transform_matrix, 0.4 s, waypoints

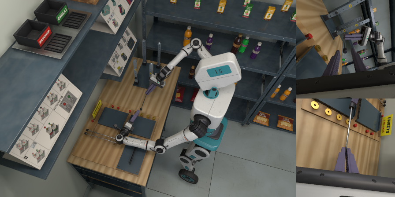R 546 -3 118, 38 46 -80, 85 17 50, 5. L 525 201 117, -1 -100 -5, -25 -5 97, 37. Base. Camera 9 977 1727, 26 -48 -83, -88 -47 -1
right matrix: -0.364 0.849 0.382 0.546 0.873 0.168 0.458 -0.003 0.325 0.500 -0.803 0.118; gripper: 0.005
left matrix: 0.968 -0.252 -0.009 0.525 -0.022 -0.049 -0.999 0.201 0.252 0.966 -0.053 0.117; gripper: 0.037
base: 0.000 0.000 0.000

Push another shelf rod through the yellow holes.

right matrix: -0.362 0.849 0.385 0.545 0.874 0.164 0.458 -0.004 0.326 0.502 -0.801 0.120; gripper: 0.000
left matrix: 0.967 -0.253 -0.009 0.525 -0.022 -0.048 -0.999 0.201 0.253 0.966 -0.052 0.117
